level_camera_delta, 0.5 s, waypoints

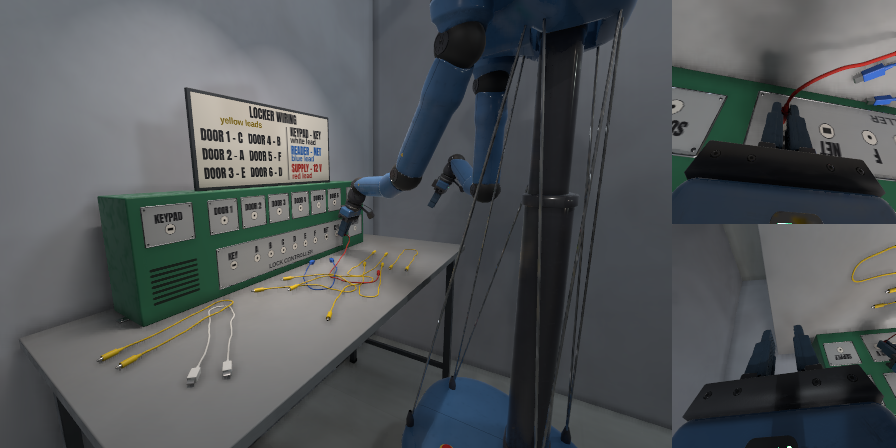R 461 168 1484, -42 88 21, -45 0 -89, 28. L 22 265 1319, -34 91 24, -57 0 -82, 11. Base. Camera 1157, 0 17 99, 100 2 0

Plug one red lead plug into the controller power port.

R500500500 L485499511500500501490 B499500500
